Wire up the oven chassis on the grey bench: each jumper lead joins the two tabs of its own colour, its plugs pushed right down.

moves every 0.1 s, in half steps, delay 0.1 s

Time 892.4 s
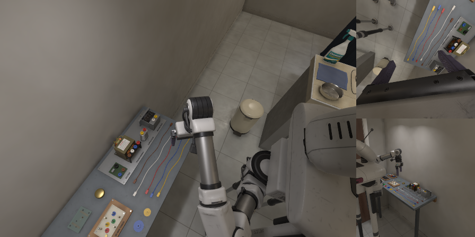C556 R522655328499600506402500481110e541636246

hold
B500502500
B498506500
B496513500
B495520500
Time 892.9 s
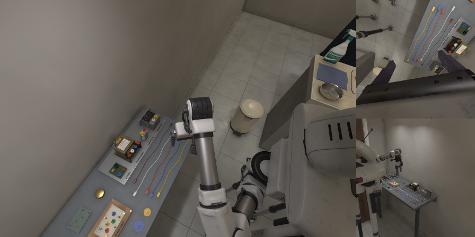C556 R521655327499600506402500481110e541636245

B494526500
B492531500
B490536500
B490539500
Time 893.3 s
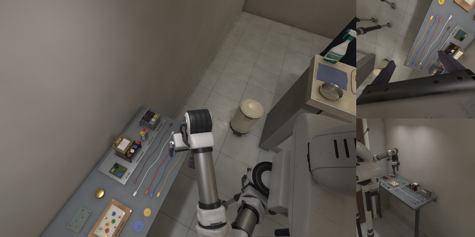C556 R520655315499600506402500481110e540636235

B489541500
B489543500
B489543500
B489542500
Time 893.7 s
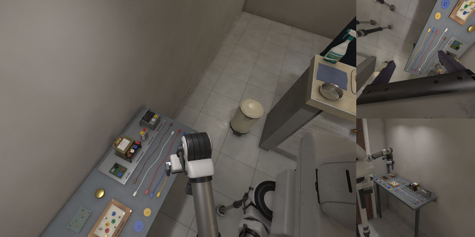C556 R518655297499600506402500481110e538636217

B490539500
B490536500
B491533500
B493528500
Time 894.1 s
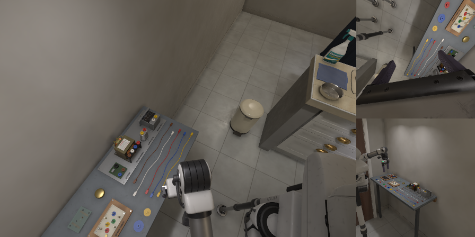C556 R516655280499600506402500481110e535636200

B495522500
B496516500
B497509500
hold
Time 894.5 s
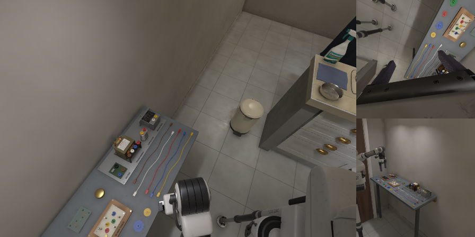C556 R514655272499600506402500481110e534636190

hold
hold
hold
hold
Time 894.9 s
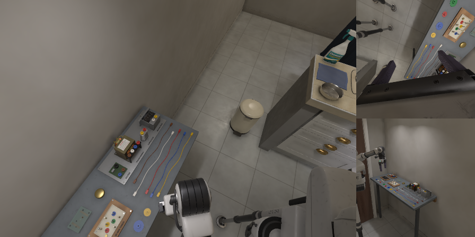C556 R514655272499600506402500481110e534636189

hold
R498496505503500501500
R497490514506498504500
R495482527512494509500e488502509
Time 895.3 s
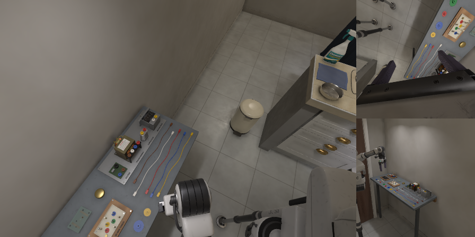C556 R514655272498600507402499481110e534636189

R493472541517492511500e479506514
R493460551524492513500e475508520
R495448561529490515500e475506524
R496434572537488514500e470508528
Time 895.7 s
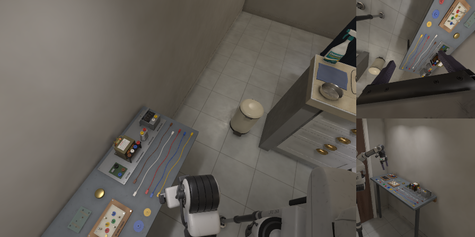C556 R513648281489597520403495475110e531637192

R501418578545486513500e465510534
R506402583553486511500e462512537
R516384586560486506500e461512544
R525366582568488501500e458514549
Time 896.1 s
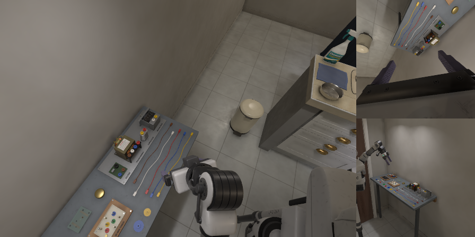C556 R514630297478584549407497464110e524639199

R535346573576490492500e456516556
R542328557583494483500e456518561
R548314538588500473500e457520569
R549302512593506462500e457522575
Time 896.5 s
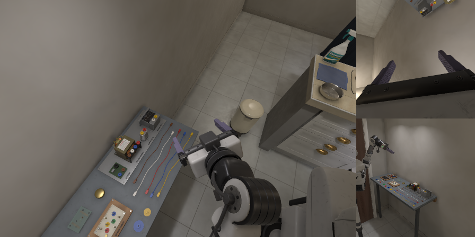C556 R521597310480549585411526464110e515641210

R546294481595514451500e460524583
R535292449596522442500e462526588
R516300415593532433500e466528595
R490314389591542427500e472528599
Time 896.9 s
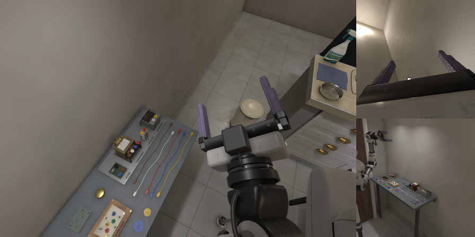C556 R530555304498490599428569506110e507645227

R460336370590552425500e477532608
R432362363588558430500e484532610
R411390371585560442500e493530617
R404416388584554455500e504526622
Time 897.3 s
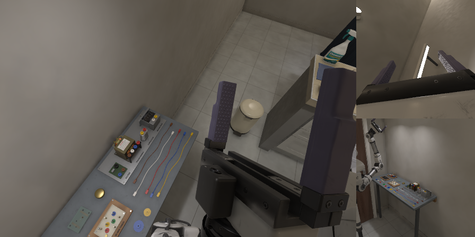C556 R520523277511432572482570569110e503650248

R409438412584540468500e515520624
R421458435582524479500e524516619
R436476453577510483500e532510612
R450490463572500482500e540506605
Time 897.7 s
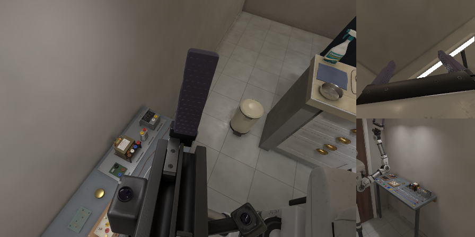C556 R501512260506402520515521597110e505654272

R458504471567494480500e546502598
R462518477563494475500e550500592
R463532481561498469500
R467546484561502468500
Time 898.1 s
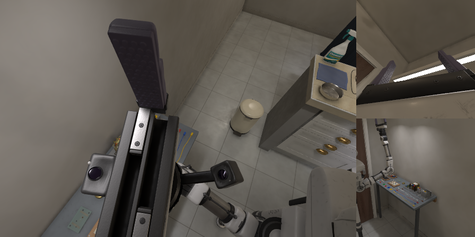C556 R492514255490404474512473596110e514655291

R470558487559506468500e566492578
R473570491557510469500e574488575
R479578495556514471500e581484571
R487580500553514475500e579486561
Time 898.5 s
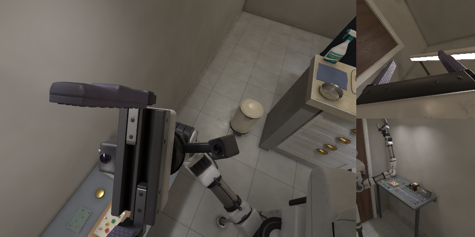C556 R485527253468426440506436576110e527653308

R493582505549512476500e575484549
R496582508546510479500e572484542
R503578514542510481500e568484535
R506574517538508482500e561486529
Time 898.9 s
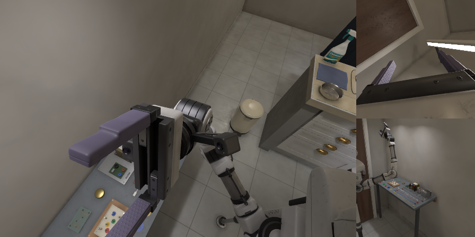C556 R484544255452456424499413550110e543651320

R511570519535504485500e558486524
R513562519531502487500e554488519
R513554519525502487500e548488515
R514546516521502488500e540492511
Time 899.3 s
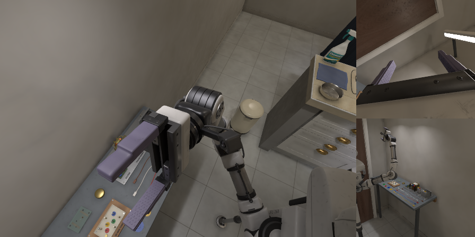C556 R486558259446481418490405529110e556648325

R512538515517502489500e535494509
R509530514514500493500e525494506
R508520510509500495500e518496504
R506512506506500498500e511498502
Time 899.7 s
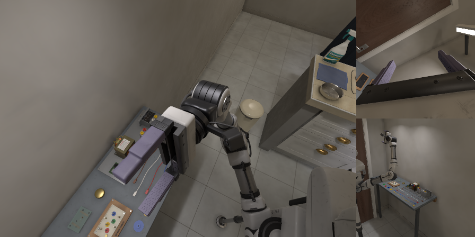C556 R489566262445494417484403518110e563647327

hold
hold
hold
R498504501
R486518507504504494500
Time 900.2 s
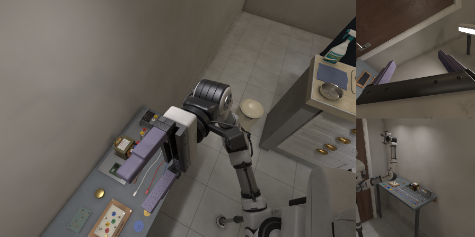C556 R489567263445495417484403516110e564647327

R461548521510514488500
R431588544519524481500
R407632574528536471500
R398676607534546460500
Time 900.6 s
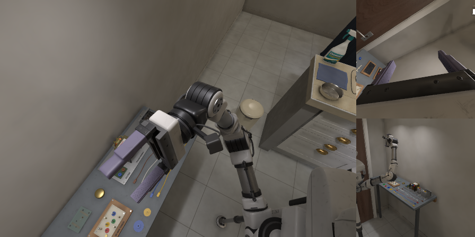C556 R479580269435509424475404509110e566647328

R405714645540554452500
R428746683545560441500
R465768717548564434500
R516776739548566427500
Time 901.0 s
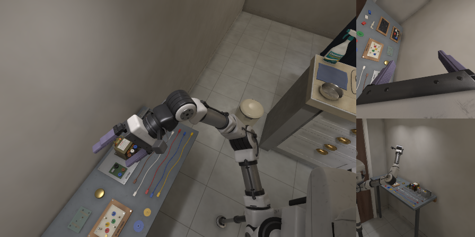C556 R462626301425553462443418499110e574651331

R572768746548566425500
R620750739545566424500
R660720719544562427500
R681684690541556430500
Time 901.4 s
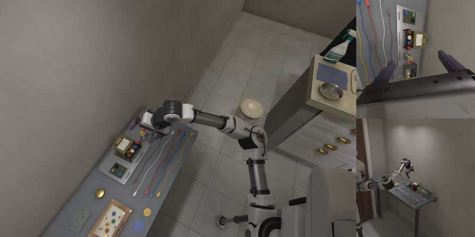C556 R480680350458590514411457512110e587656334

R687646654536550436500e556520501
R674612618531542444500
R648582585524532455500
R615554559518522466500
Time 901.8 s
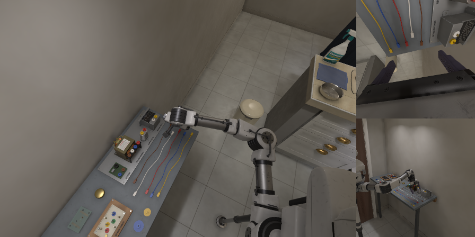C556 R517709379507591541407491536110e599661334

R572530534512514479500
R533512514
R508502504503502497500
hold
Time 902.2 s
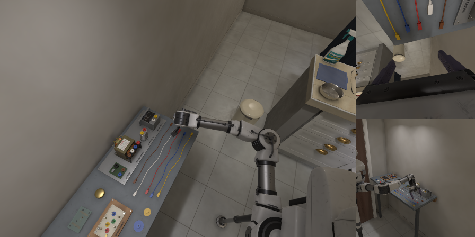C556 R530714385522586546410500543110e603661334

hold
R499494496498512501484
R497486491498526501461
R489482481500540500500
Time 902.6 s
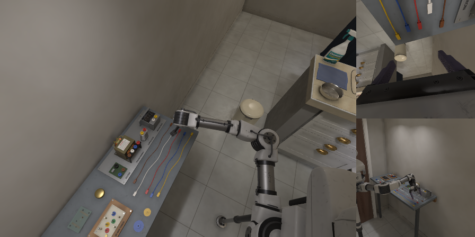C556 R530714385525586545413500549109e602661334

R484484472500550500460e441474500
R477486459500558500461e430458493
R474486452500562500460e428458490
R470492445499564503470e426470490
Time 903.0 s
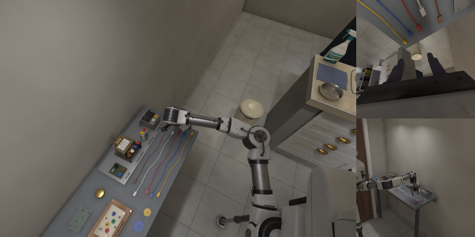C556 R526710378540586533436500577051e591656334

R468494441499566503473e433480490
R467496438500566500500e436486489
R464496436500566500500e442486487
R464500436498566501500e452496490
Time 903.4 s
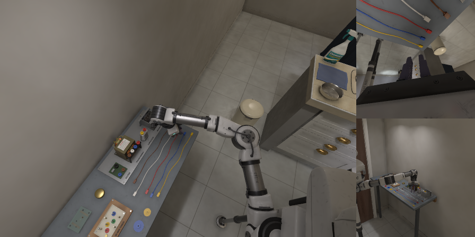C556 R519709366550586512478499598017e577651332

R464502434499566503500
R463504433498564501500
R462504431498564501500e476512498
R462504431500566500500e487508498
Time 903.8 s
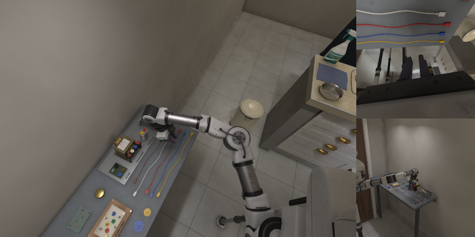C556 R512709352550586488525499597017e568653331

R460504431501566502500e492504501
R460506429498566501500e501504502
R460508429498566501500
R459510428500566500500
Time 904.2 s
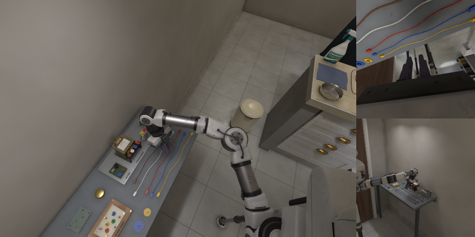C556 R503710338539586467566499575017e566654330

R459512428501566502500
R459512428499566503500
R458512430499566503500
R458516430498566501500e535510509
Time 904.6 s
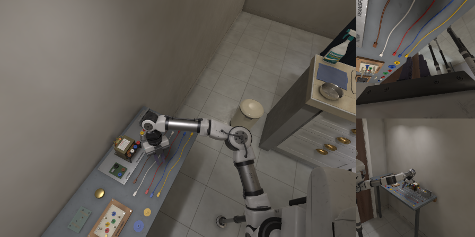C556 R495713322519586453593499537017e571654332

R458518430498566501500e538522512
R458520430498566501500e538524512
R459522432501566502500e532506506
R462526435501562502500e525488499
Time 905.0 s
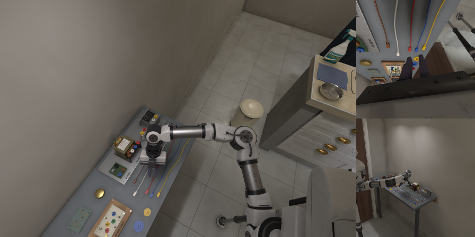C556 R486717308496586449599499490017e577657334

R466530442501554502500
R474534456501536502500
R481536471500516500500
R490524484
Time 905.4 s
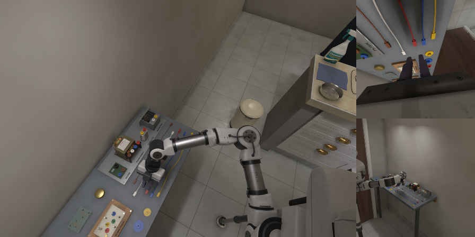C556 R479723297480587454591500459017e580655333

hold
R500500500501500502500
R500500500
hold
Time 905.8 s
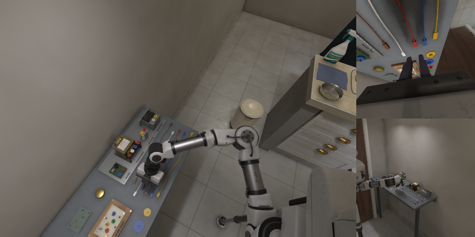C556 R479725295479586454591500458017e578656333

R500502500
R503514501
R504528501
R506542500
R506546500500498500500e497516503
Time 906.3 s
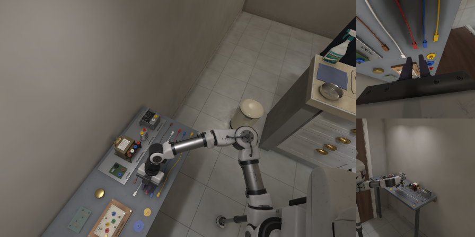C556 R479728295479586454591500458017e578657334

R504542501
R501532502
R500522500
R500514500
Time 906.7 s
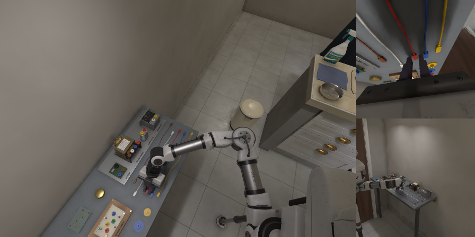C556 R480736295479586454591500459017e578661334

R500508500
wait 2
R500506500
R500504500502500499483
R500502500
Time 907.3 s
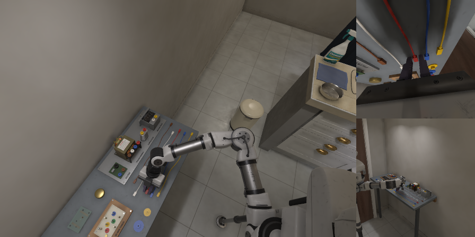C556 R480737295479586454591500459017e578662335

hold
hold
hold
hold
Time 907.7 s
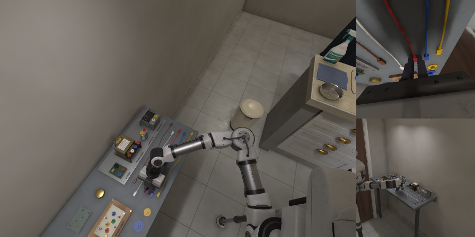C556 R480737295480587454591500459010e577661335

R499500503
R501488504
R503472508505498502500
R503458514517488507500
R502452523529478511500
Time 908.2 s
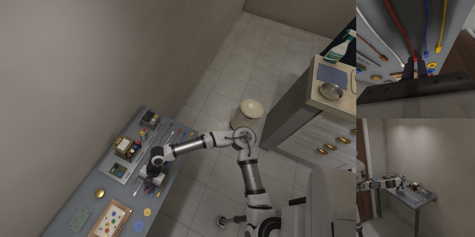C556 R480734296479588457592502460010e578660334

R503450531539470514500e510452488
R502450540543466514500e516480496
R500452547548466515500e519494500
R499456549548466517500e522500501
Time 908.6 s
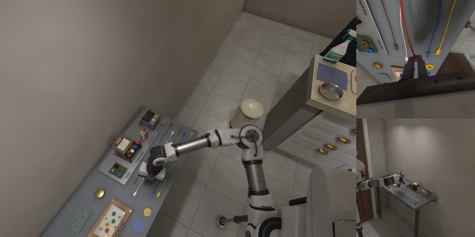C556 R481723303477595478597520485010e581652332

R497456552548466517500e523496500
R494458553547466517500e522504503
R492464556547466517500e525508504
R491466557548466517500e528500501
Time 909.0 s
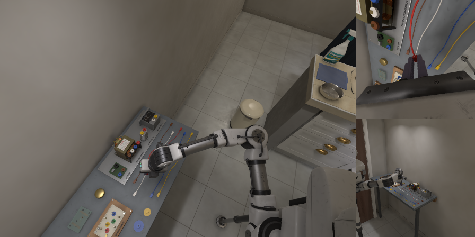C556 R480714315468595504593531518010e585652333

R489468557548466517500e528488496
R485470559548466517500e528486494
R483474559547466517500e530492495
R481476560547466517500e531500497
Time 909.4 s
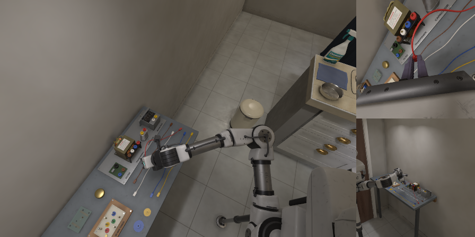C556 R477708327453585525581530551010e591651332

R479480561548466517500e530506500
R477484559548466517500e529516502
R473492561547466517500e528530507
R470498560545466518500e522540509
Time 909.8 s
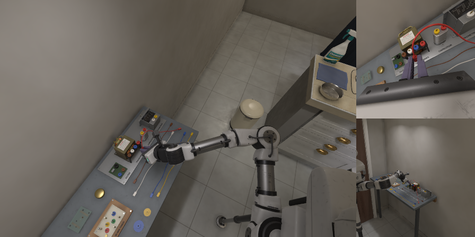C556 R472704339436567537561516577010e597652332

R469506556539472514500e512540510
R471514544529480509500e502540510
R479520529515490505500e495532508
R486522516505496502500
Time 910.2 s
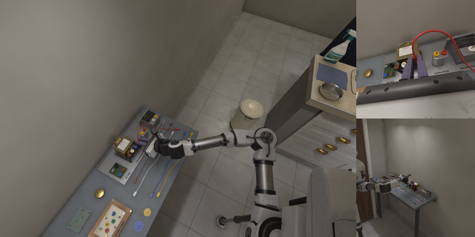C556 R466706350423552538545500589010e600660334

R494512506
hold
hold
hold
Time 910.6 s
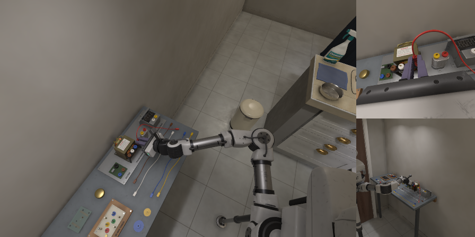C556 R465708351423551538544500590010e599663335

hold
hold
hold
R499506503
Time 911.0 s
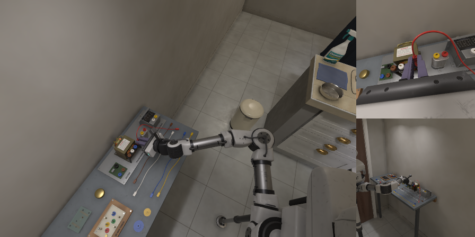C556 R465708351423551538544500590010e599663335

R497510503
R499512503
R500508500
R500508500
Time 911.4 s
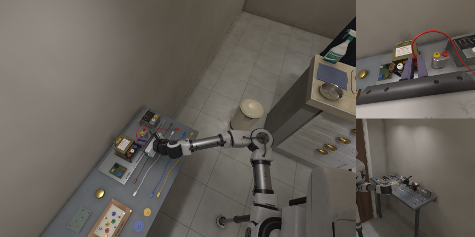C556 R465710351423551538544500590010e598664335

R500506500
R501506502
R501506502
hold
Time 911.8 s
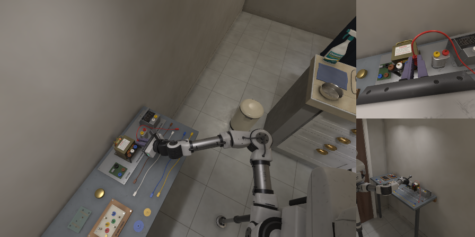C556 R465711351423551538544500590010e598666336

hold
hold
R498512501
R496520501
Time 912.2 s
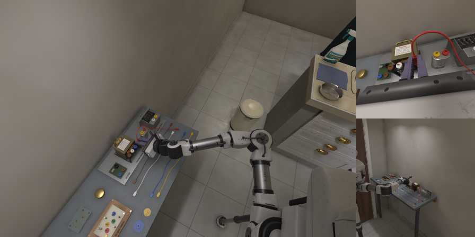C556 R465711351423550538544500590010e598666336

R497526503
R495528504
R495526504
R495524504
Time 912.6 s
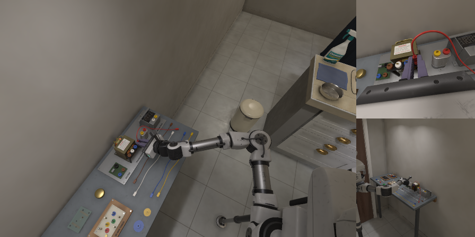C556 R464713351422549539544500590010e598669336

hold
R495522504
R497516503
R499508503e499482498
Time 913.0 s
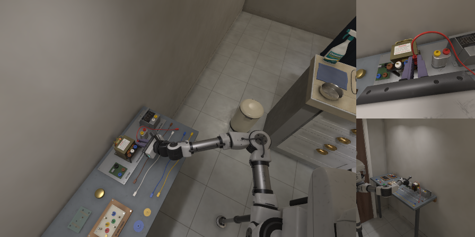C556 R464713351422549539544500590010e598670336

R501504502
R500500500497502499510
R500498500499502498505
hold
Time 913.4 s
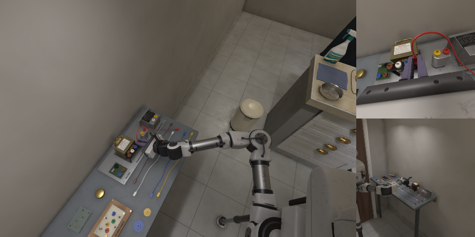C556 R464713351423550539545500589010e598667336

R502498499500500500500
hold
R500500500
hold
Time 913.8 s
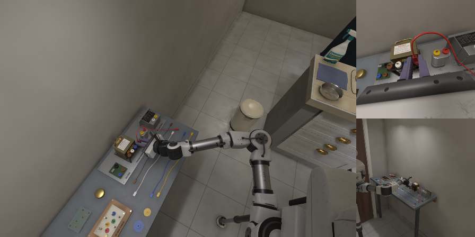C556 R465713351423550539545500589015e598667336

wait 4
R516494492
R534486483499498498500
R549478478498496488500e538436482
R556478478498492475503e530396470
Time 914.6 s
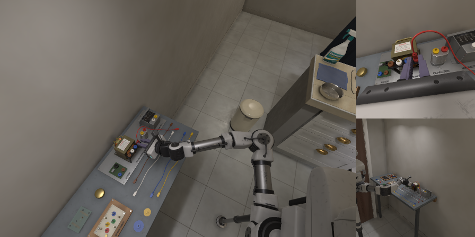C556 R468711350423551538544500590015e602666335

R555482487497488461500e511394466
R551488501494486453500e502432476
R548492510491484446500e492482495
R549498518492482441500e481520511
